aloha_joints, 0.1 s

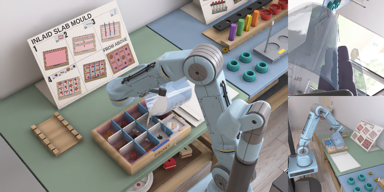R joints 0 21 26 115 -106 122 -24, 456 -31 958, -3 -94 -35, 55 -30 78, 3. Torso joints 340. Base. Camera -342 743 2014, 53 -46 -71, -65 -76 0
[0.007, 0.361, 0.454, 2.009, -1.852, 2.132, -0.414, 0.04, 0.340, 0.000, 0.000, 0.000]

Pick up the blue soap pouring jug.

[0.004, 0.361, 0.452, 2.009, -1.855, 2.137, -0.420, 0.00, 0.340, 0.000, 0.000, 0.000]
